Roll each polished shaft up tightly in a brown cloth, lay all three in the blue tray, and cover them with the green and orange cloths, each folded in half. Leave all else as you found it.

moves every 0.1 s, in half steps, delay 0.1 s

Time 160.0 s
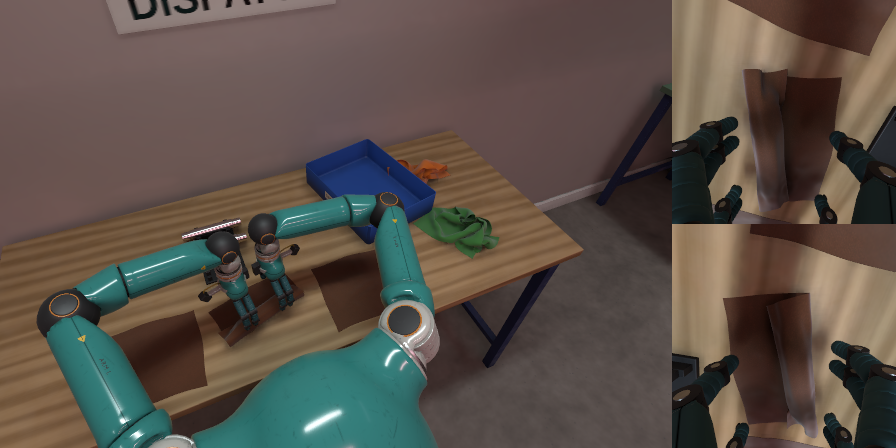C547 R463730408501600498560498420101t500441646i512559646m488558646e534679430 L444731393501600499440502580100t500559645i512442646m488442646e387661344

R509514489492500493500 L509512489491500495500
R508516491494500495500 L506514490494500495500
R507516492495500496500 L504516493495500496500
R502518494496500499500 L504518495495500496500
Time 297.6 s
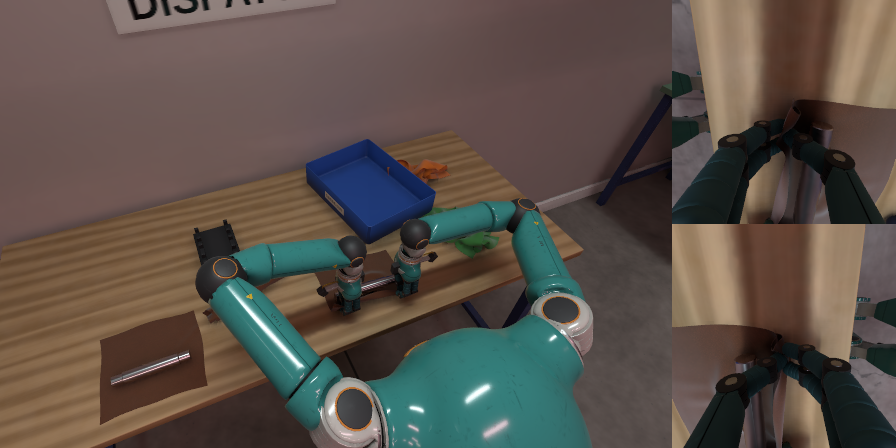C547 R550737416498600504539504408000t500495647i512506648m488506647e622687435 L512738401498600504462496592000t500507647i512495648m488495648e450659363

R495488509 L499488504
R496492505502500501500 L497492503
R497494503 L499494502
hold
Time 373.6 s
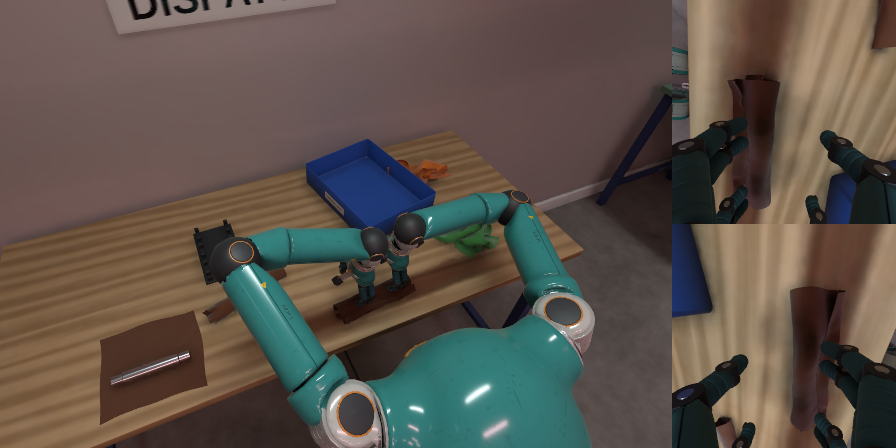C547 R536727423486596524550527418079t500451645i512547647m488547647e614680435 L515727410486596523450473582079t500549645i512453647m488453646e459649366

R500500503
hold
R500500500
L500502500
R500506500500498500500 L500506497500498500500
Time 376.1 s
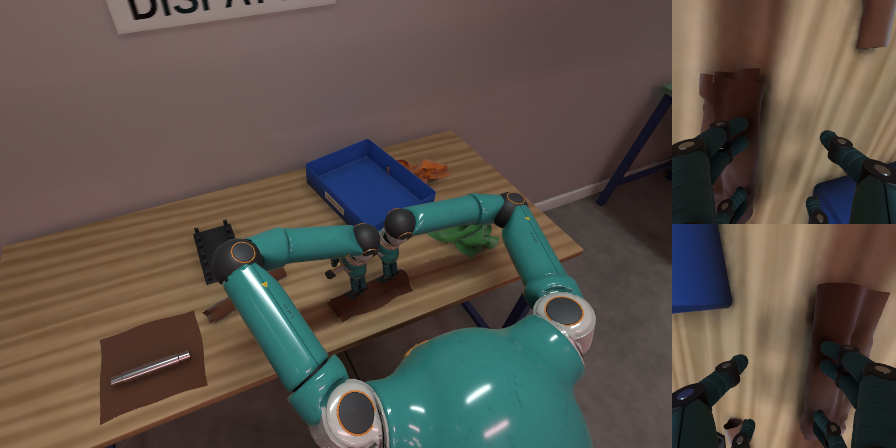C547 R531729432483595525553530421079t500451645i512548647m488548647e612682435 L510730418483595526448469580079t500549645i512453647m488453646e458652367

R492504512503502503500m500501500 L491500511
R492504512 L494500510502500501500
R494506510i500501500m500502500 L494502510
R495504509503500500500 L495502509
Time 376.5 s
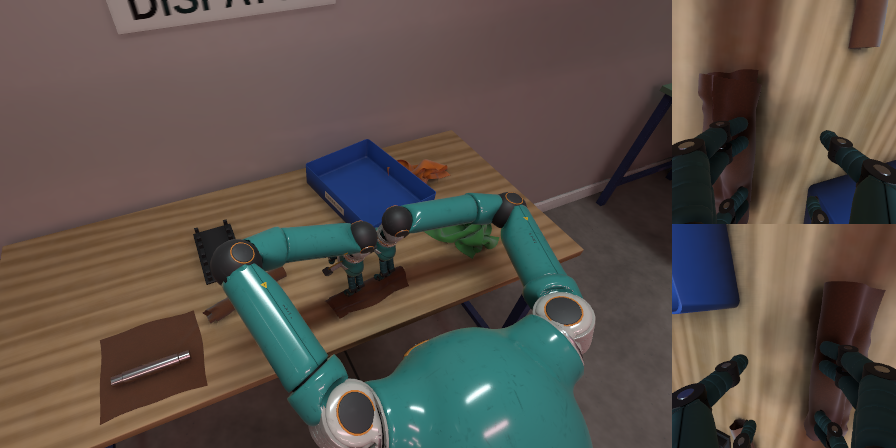C547 R529729434482595526552532420079t500451645i512547647m488547646e611682435 L508730420482595526448468579079t500549645i512453647m488453646e458652367

R495502506 L495502506i500499500
R497502503m500503500
hold
hold
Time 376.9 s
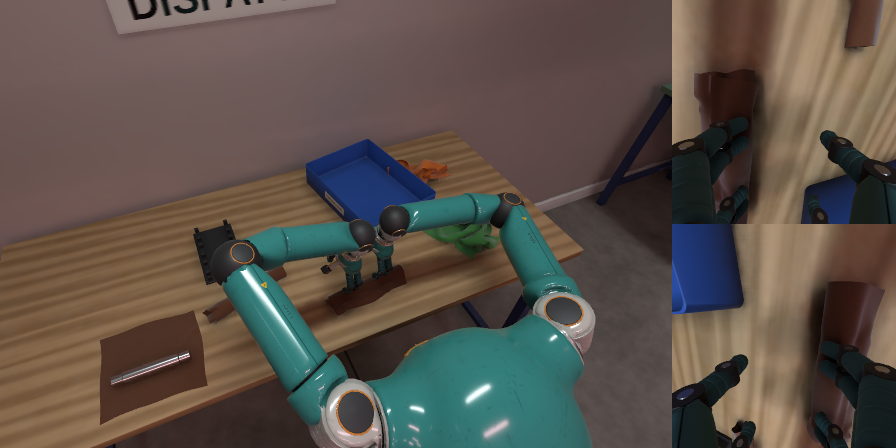C547 R528730435483595527552532421079t500451645i512548647m488547646e611682435 L508730421482595526448468579079t500549645i512453647m488453646e458652367

Rm500503500 Li500498500
hold
Rm500504500
R499498502500498500500 L500498500
R496494502500496500500 L498494499502496501500
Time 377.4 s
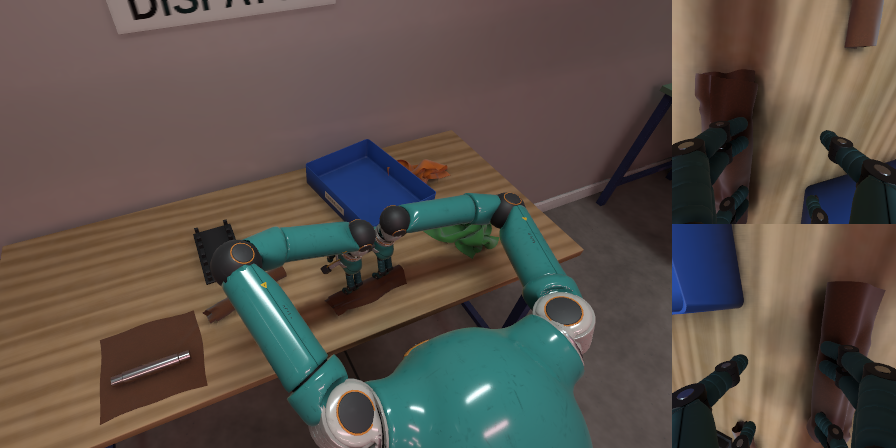C547 R528730435482595527552532421079t500451645i512548647m488547646e611682435 L508730421482595526448468579079t500549645i512453647m488453646e458652367

R494490500502494501500 L498490499503494500500
R496488499502492501500m500501500 L500488497501494498500
R498490499500494500500m500498500 L501490493498494499500i500501500
R502492494498496499500 L505492491497494500500
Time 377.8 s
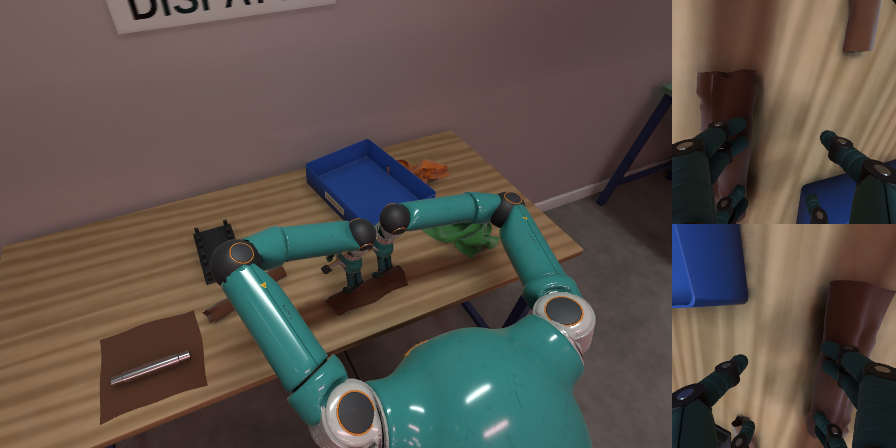C547 R527728435481594527556533424081t500451645i512548647m488550646e611681435 L507728421482595526445468577080t500549645i512451647m488453646e458651366

R509496489497498497500 L509494487e504488498
R513498485497500497500 L513498482497500497500e506492500
R514500481497500497500 L514502481495500496500e503496500
R516504479497500497500 L514504481497500497500
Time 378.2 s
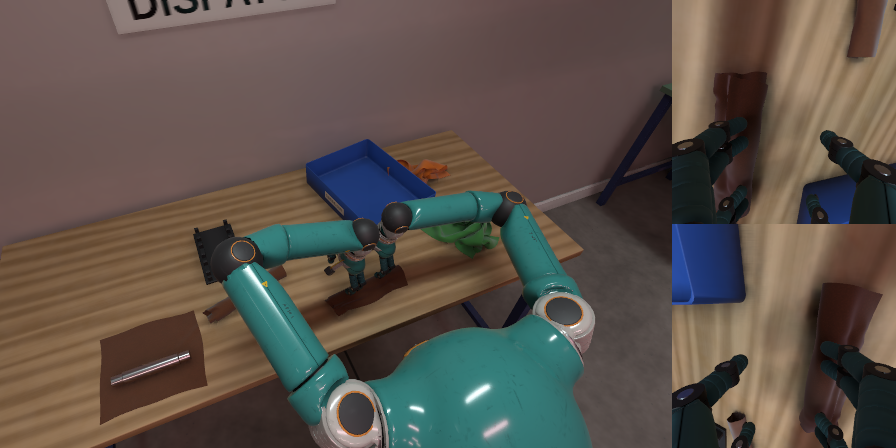C547 R529727433482595525557531424080t500451645i512548647m488549646e612681435 L509727418482595524443470577079t500549645i512452647m488453646e458650366

R514512481496500499500 L514510481497500497500
R512516484496500499500 L513516485497500497500
R508518488497500497500 L509520489
R504520495 L502520494498500499500
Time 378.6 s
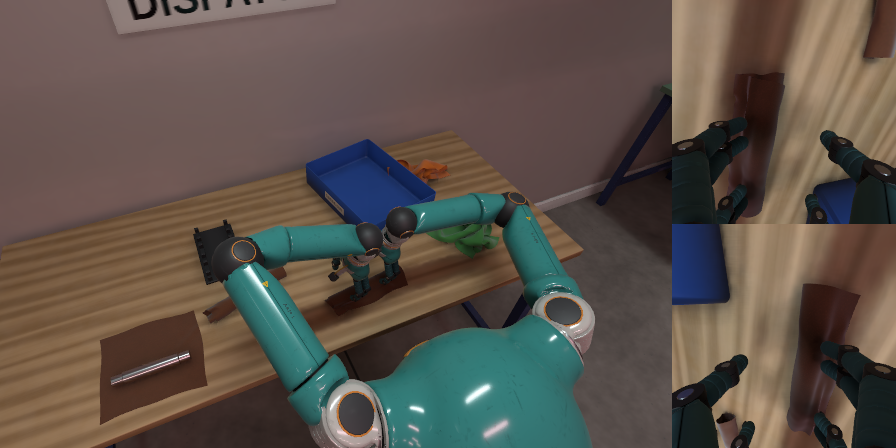C547 R532729429483596522557528423080t500451645i512548647m488549646e613682435 L512730414484596522443473577079t500549645i512452647m488453646e459651367

R501520498 L501520498
R499516502 L497516503
R495512506 L495510506
R494506510 L492506509
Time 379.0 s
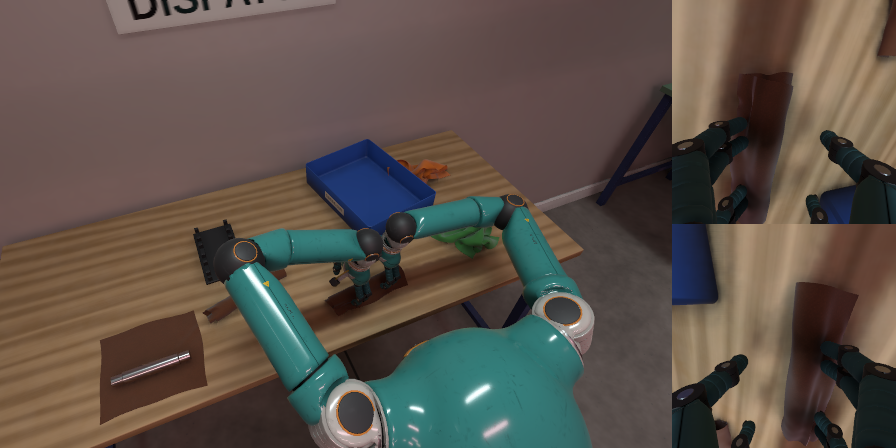C547 R532733428484596522557527423080t500451645i512548647m488549646e613684435 L513733414484596522442473577079t500549645i512452647m488453646e459652368

R494500510 L494502510
R492496509 L495498509
R493496508 L495496506
R493494508502500501500 L493494508502500501500
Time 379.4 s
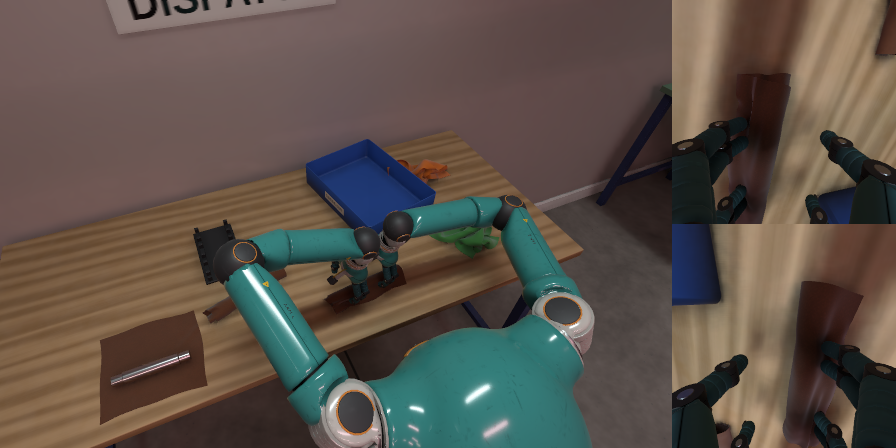C547 R531733430484596522558527423080t500451645i512549647m488549646e612684435 L511734415484596522442473577079t500549645i512452647m488453646e458653368

R493494508i500499500e497490500 L493494508
R492494509502500501500 L494494510502500501500
R494496510502500501500 L494494510
R492496512i500498500 L492494512502500501500
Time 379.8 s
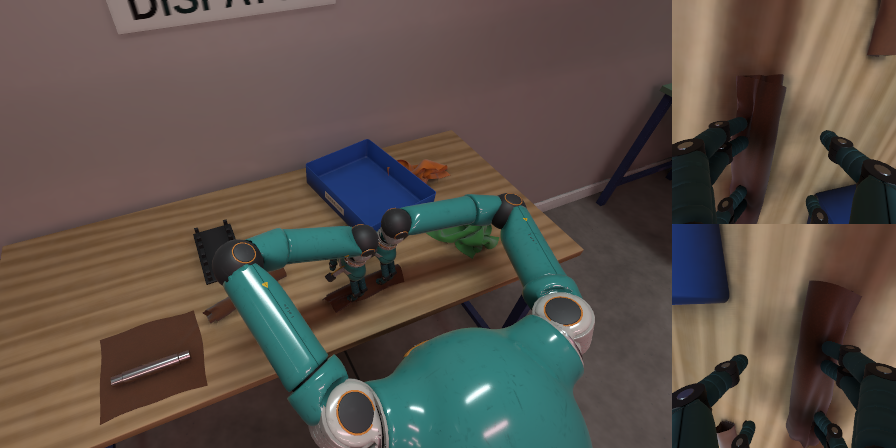C547 R529732432483596523557528423081t500451645i512549646m488549646e612683435 L510732418483596522443472577079t500549645i512452647m488453646e458653368

R489496512502500501500 L491494511
R489496512 L491494511502500501500
R489496512503500503500i500497501 L491496513
R491498513 L491496513502500501500
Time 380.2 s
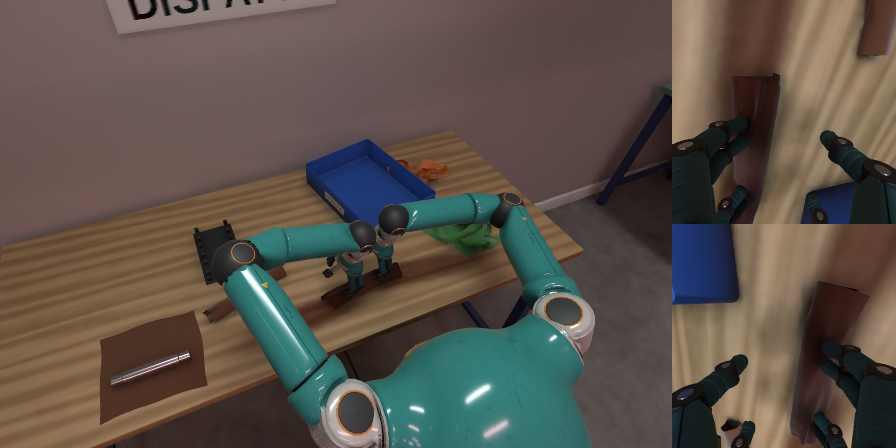C547 R527730435483596523557529423080t500451645i512549646m488549646e610682435 L508731420482596523443471577079t500549645i512452647m488453646e458653367

R491498513 L489496512502500501500
R490498515502500501500 L489496512
R488498514i500499500 L491498513502500501500
R489500512503500503500 L491500513
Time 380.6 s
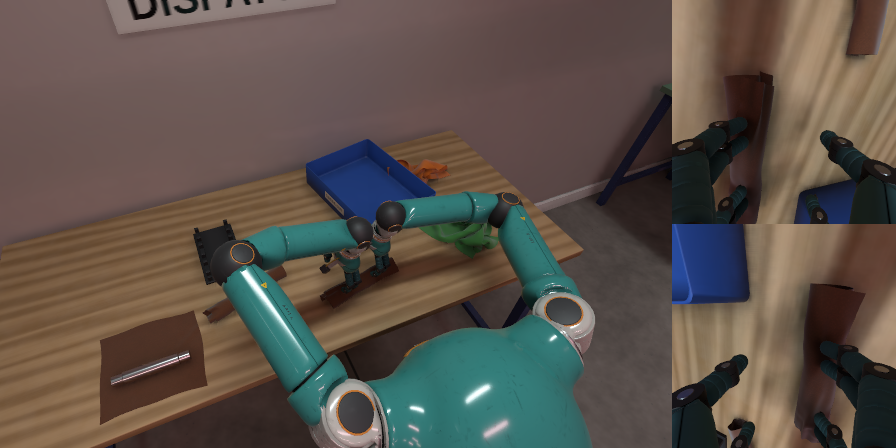C547 R526730437482595524557530424080t500451645i512547647m488549646e609682435 L506730422482595524443470577079t500549645i512452647m488453646e457653367

R491502513 L490500515502500501500
R491502513 L489500512
R491504513502500501500i500501500 L489502512502500501500
R491504513 L491502513e503494500
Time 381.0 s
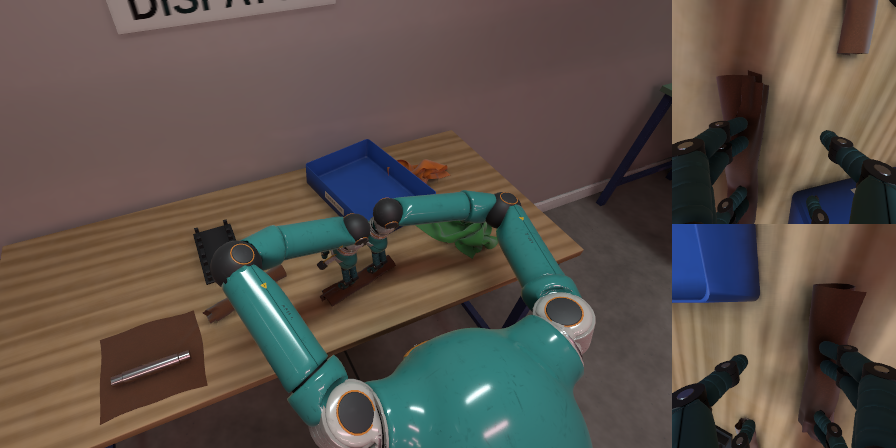C547 R523729440481595525557531424079t500451645i512546647m488548646e608682435 L504730425481595525443469576079t500549645i512452647m488453646e457653367

R492506512503500503500 L492502512502500501500e503494500
R494506510i500502500 L494500510i500499500
R495508509 L493500508502500501500
R495506509i500503500 L493500508m500499500
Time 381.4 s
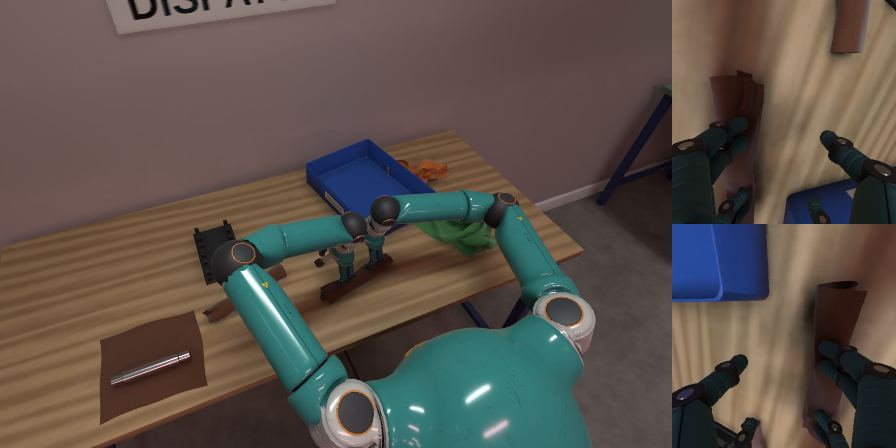C547 R521729443480595526557533424078t500451645i512546646m488547646e607682435 L502730428480595526444468576079t500549645i512452647m488453646e458653367

R498506506i500504500m500502501 L495500506503500500500
L499500504
Ri500504500
Ri500504500m500503500
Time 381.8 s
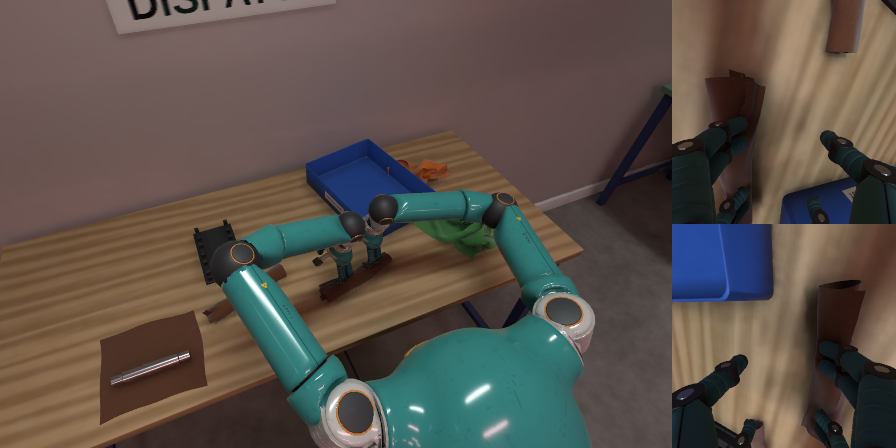C547 R521729444480594526556533424078t500451645i512546646m488546647e606682435 L501730429480594527444467576079t500549646i512452647m488452646e457653367

Ri500505500
R502502501m500504500 L500498500
R502496501 L500492500
R500492500 L500486500498500499500
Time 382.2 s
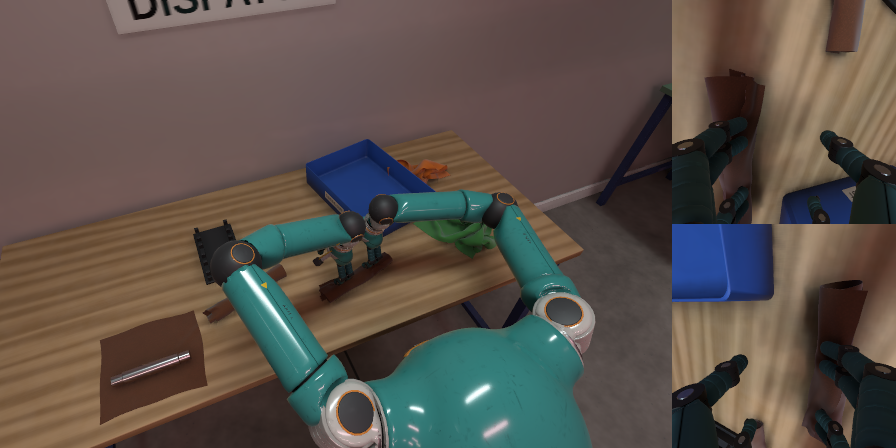C547 R521729444480594526556533424081t500451645i512549646m488549647e606682435 L501730429480594527444467576080t500549646i512452647m488452646e457653367

R500490500500500500500 L500486500
R504490495498500499500i500499500m500499500 L503490497497500500500
R509494489497500497500i500498500 L506494490496500499500
R513496485497500497500i500497500 L512498484497500497500
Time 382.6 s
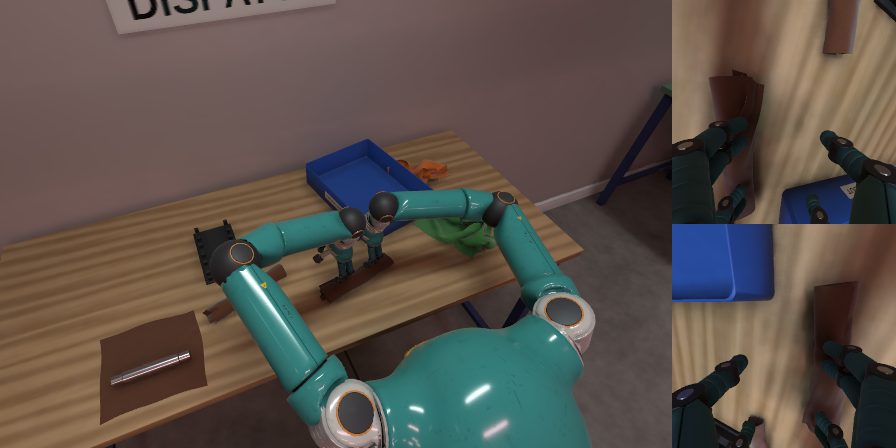C547 R521727443481595525557532424082t500451645i512551646m488550647e606681435 L502727428481595525443468576080t500549646i512452647m488452646e457652367

R513500482497500497500m500499500 L513500482497500497500
R514504481497500497500 L513504482497500497500
R514510481497500497500 L514508481497500497500
R512512484497500497500 L513514482497500497500
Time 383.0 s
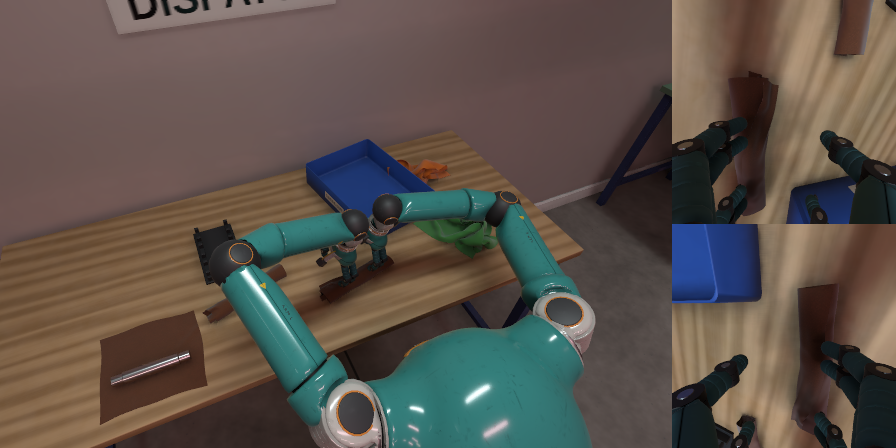C547 R525727439483596523557529423080t500451645i512548646m488549647e608681435 L505728424483596523443471577080t500549646i512452647m488452646e457652366

R509516487497500497500 L512516486
R507518492 L507518492498500499500
R503520497498500499500 L503520497
R500518500 L499518502
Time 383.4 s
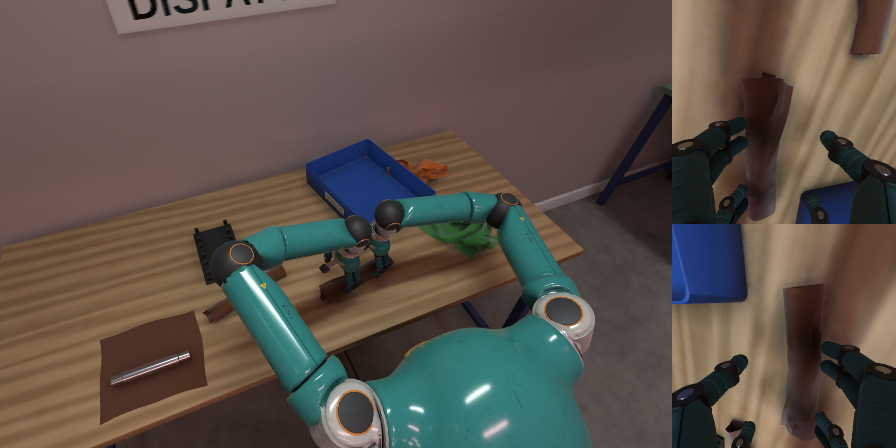C547 R526731437484596522558527423080t500451645i512548646m488549647e609683435 L507732422484596522442473577080t500549646i512452647m488452646e457653367

R497514503 L497514503
R495508506 L495510506
R493506508 L492506509
R492502509 L492500509
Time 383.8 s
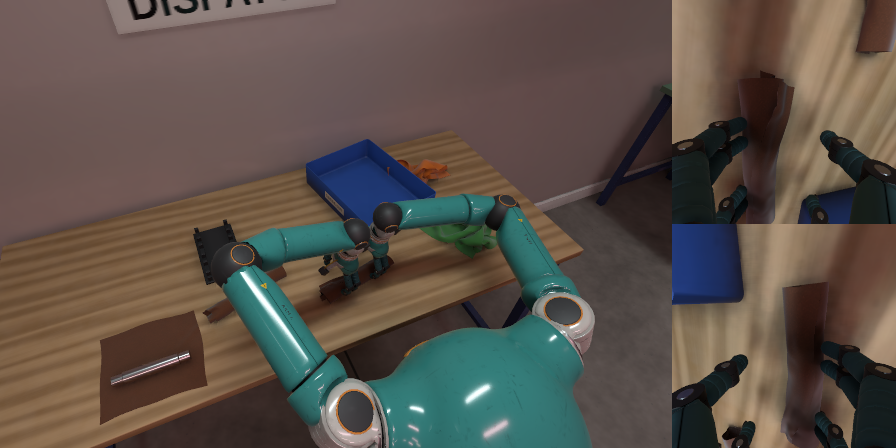C547 R525733438484596522558527423080t500451645i512548646m488549647e608684435 L505734423484596522442473577080t500549646i512451647m488452646e457655368

R493498508 L493498508i500501500
R495494506502500501500 L496496507
R496494507 L496494507
R494494510502500501500 L495494509502500501500
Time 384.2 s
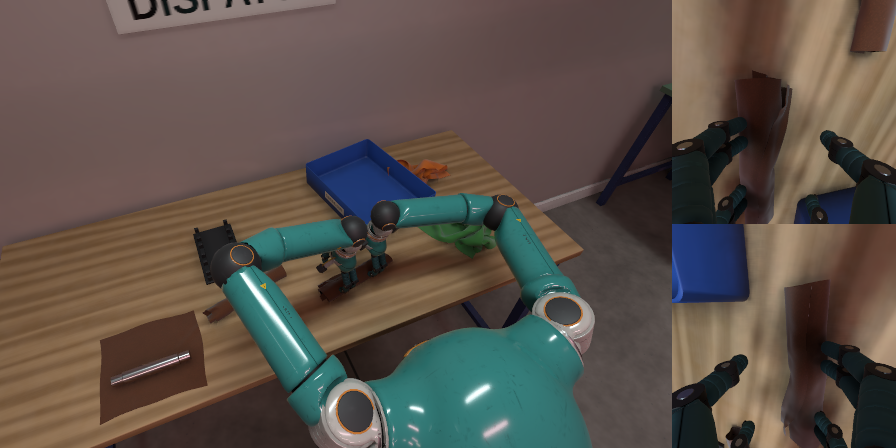C547 R524733439484596522558527423080t500451645i512548646m488549647e607684435 L504733425484596522442473577080t500549645i512452647m488452646e457655368

R492494509 L492494509
R492494509502500501500 L492494509
R494494510 L492494509502500501500
R492494512502500501500 L492494512
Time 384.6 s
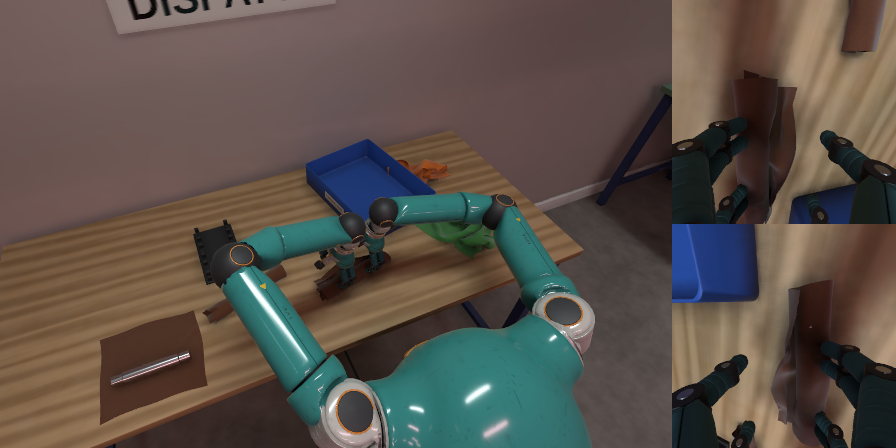C547 R522731442483596523557528423080t500451645i512548646m488549647e606683435 L503732427483596523443472577080t500549645i512452647m488452646e457655367

R491496511502500501500 L491496513502500501500
R489496512502500501500 L491496511502500501500
R491496513502500501500 L491496511502500501500
R491496513502500501500 L491496513502500501500
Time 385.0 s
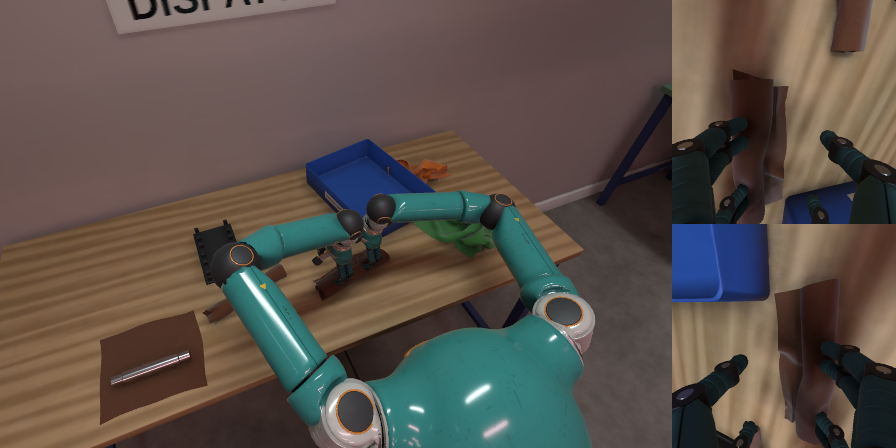C547 R520730444482595524557530424080t500451645i512548646m488549647e605683435 L501731429482596524443470577079t500549645i512452647m488452646e457655367

R491498513502500501500 L491498513502500501500
R491498513 L491498513502500501500e503494500
R491498513502500501500m500499500 L491500513502500501500
R491500513503500503500 L491500513502500501500i500499500
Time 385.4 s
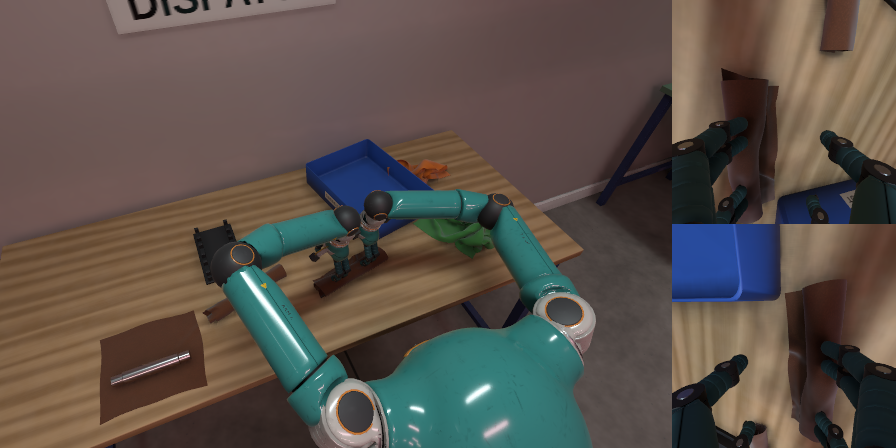C547 R519729447482595524557530424080t500451645i512548646m488549647e604683434 L499730432482595524443469576079t500549645i512453647m488452646e457654367

R491502511m500498499 L491502511502500501500
R489504512m500498500 L491500511
R491504513503500500500 L492500512502500501500
R492504512 L492500512
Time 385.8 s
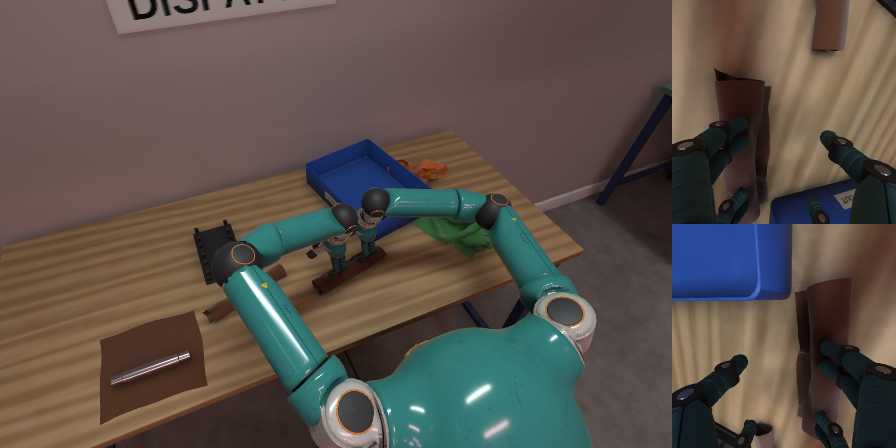C547 R516729450481595525557532424079t500451645i512547646m488547646e602682434 L497730434481595525443468576079t500549646i512452647m488452646e457655368

R494504510503500503500 L494500510502500501500
R495506509m500501501 L494500510
R495506509i500502501 L495502509503500500500
Rm500503500 L495502506
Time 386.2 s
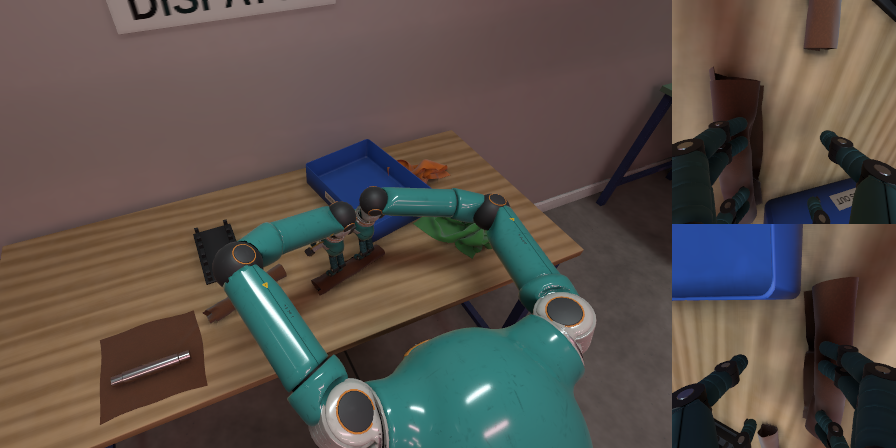C547 R515729451480594526557533424078t500451645i512546646m488545647e601682434 L496730437480594526444467576080t500549646i512452647m488452646e457655368

hold
R500504500i500504500m500504500
hold
Rm500504500
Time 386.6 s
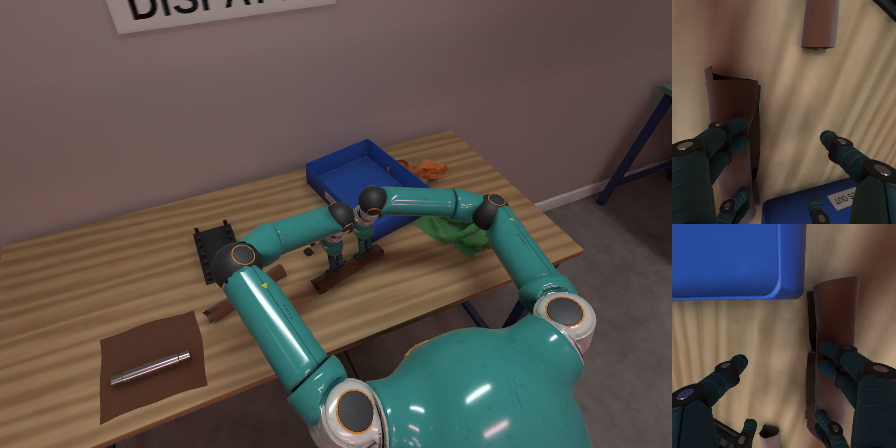C547 R515729452480594526556533424079t500451645i512547647m488547647e601682434 L495730437480594527444467576080t500549646i512452647m488452646e457655368

Ri500504500
Rm500504500
hold
hold
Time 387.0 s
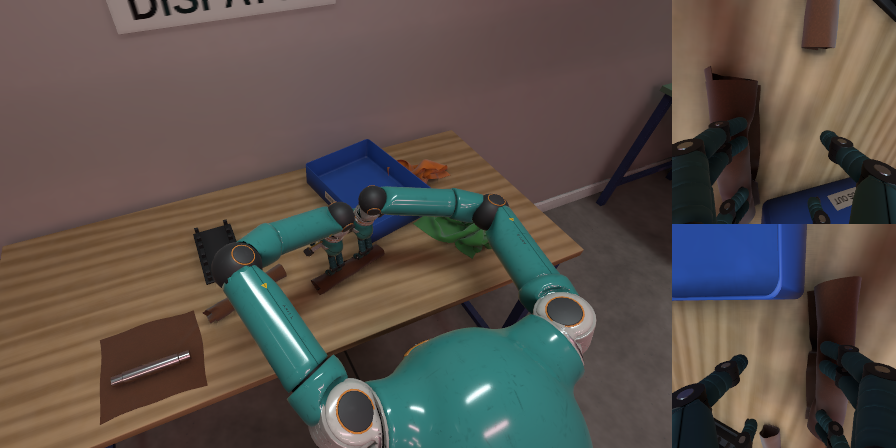C547 R515729452480594526556533424079t500451645i512548647m488547647e601682434 L495730437480594527444467575080t500549646i512452647m488452646e457655368

Rm500504500
hold
Ri500504500
Rm500504500
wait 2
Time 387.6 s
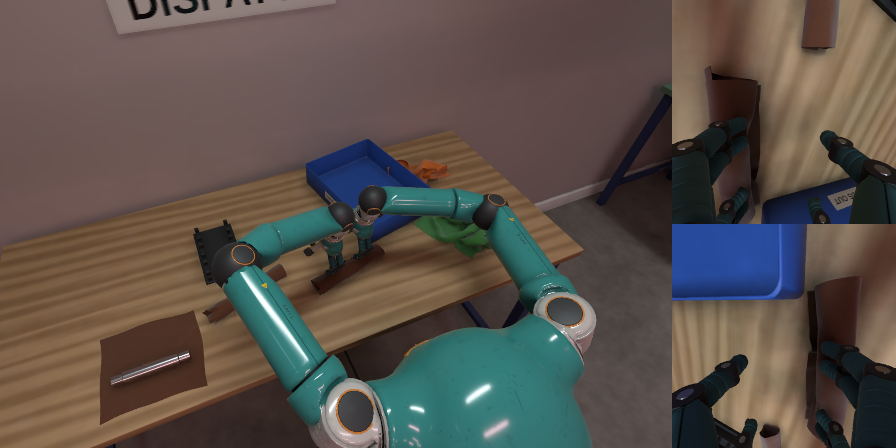C547 R515729452480594526556533424080t500451645i512548647m488548647e601682434 L495730437480594527444467575080t500549646i512452647m488452646e457655368

Ri500503500
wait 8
Ri500502500
hold
Rm500504499
hold
hold
hold
Rm500503500
hold
Rm500503501
hold
hold
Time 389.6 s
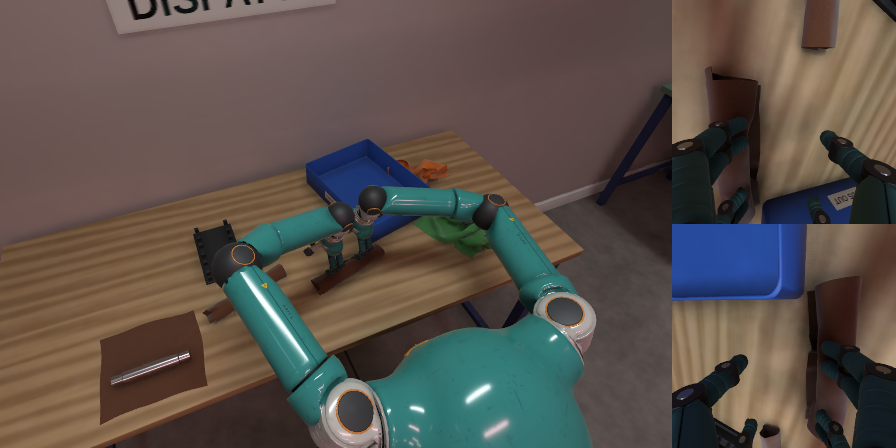C547 R515729452480594526556533424080t500451645i512548647m488549646e601682434 L495730437480594527444467575080t500549646i512452647m488452646e457655368

hold
Ri500501500m500503500
hold
hold
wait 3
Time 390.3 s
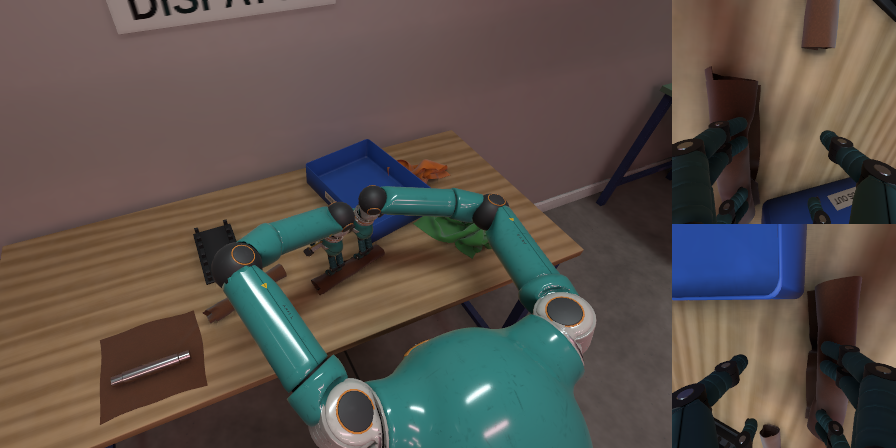C547 R515729452480594526556533424080t500451645i512548646m488548647e601682434 L495730437480594527444467575080t500549646i512452647m488452646e457655368

R501500498 L500494500
R501496498 L500488500
R501492498 L500486500
R501490498i500499500m500501500 L503490497
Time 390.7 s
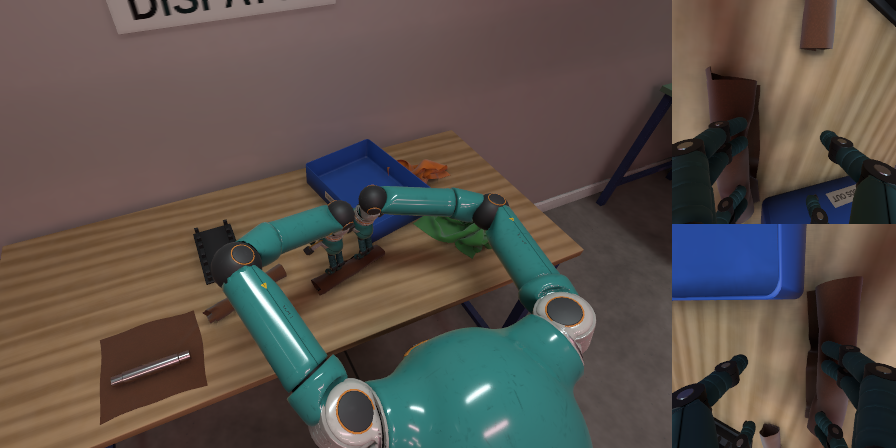C547 R515728452480594526557533424081t500451645i512549647m488550647e601682434 L495728437480594527444467575080t500549646i512452647m488452646e457654368

R507492492498500499500m500498500 L507494492497500500500
R510496485 L510496485496500499500
R512500484498502499500 L513500482
R512504484497500497500 L512504484498500499500
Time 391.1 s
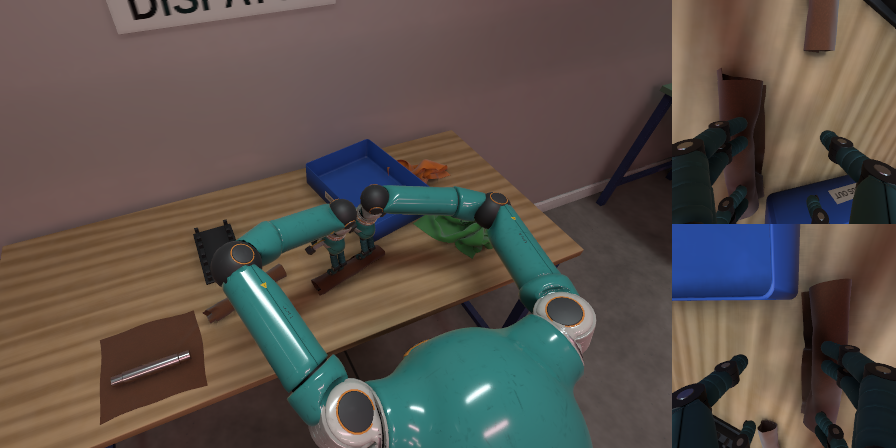C547 R517727449481595526556532424080t500451645i512548647m488549647e602681434 L497727434481595525443468576080t500549646i512452647m488452646e457654367

R512508484497500497500m500499500 L512508486497500497500
R509512487 L511512488
R505514494498500499500 L505514494
R501514498 L500514500
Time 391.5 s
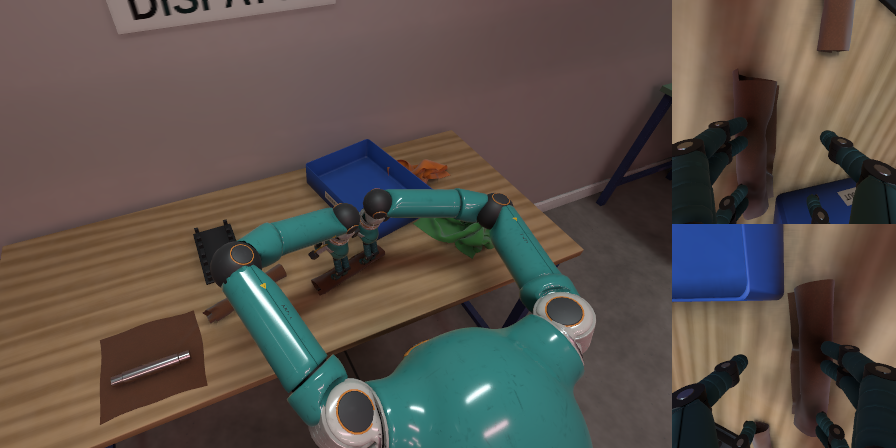C547 R519729447482595524557530424080t500451645i512548647m488548647e603682434 L499730432482595524443470576080t500549646i512452647m488452646e457654367

R497512503 L497512503
R495510506 L496510505
R495506506 L495506506
R496500505 L495502506
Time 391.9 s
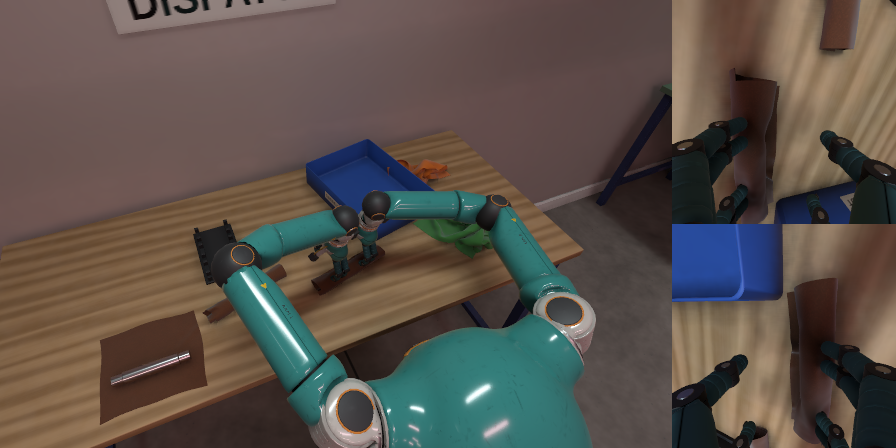C547 R518731448482595524557530424080t500451645i512548647m488548647e603683434 L498731433482595524443470577080t500549646i512452647m488452646e457656368

R496498507 L495498506
R494496510502500501500 L493496508
R491496511 L491496511502500501500
R491496511502500501500 L492496512
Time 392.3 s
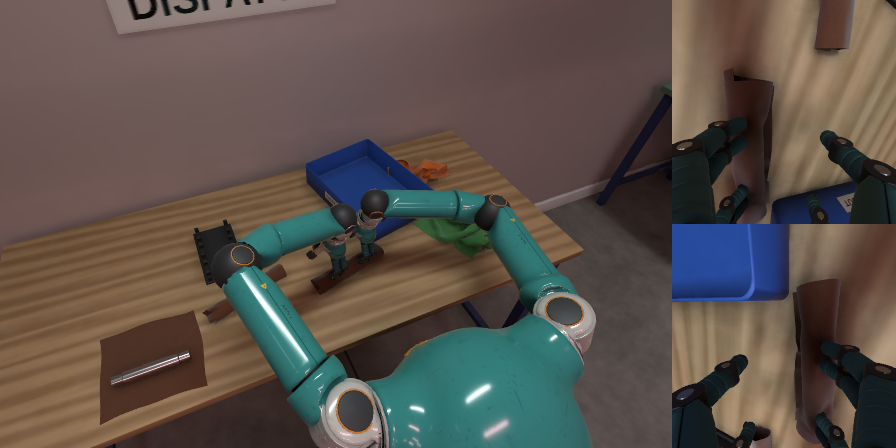C547 R517730449482595524557531424080t500451645i512548647m488548647e602683434 L497731434482595524443470576080t500549646i512452647m488452646e457656368

R492496512502500501500 L492498512502500501500
R491496513 L492498512502500501500
R491498513502500501500 L489498512502500501500
R491500511503500503500 L489500512503500503500m500501500
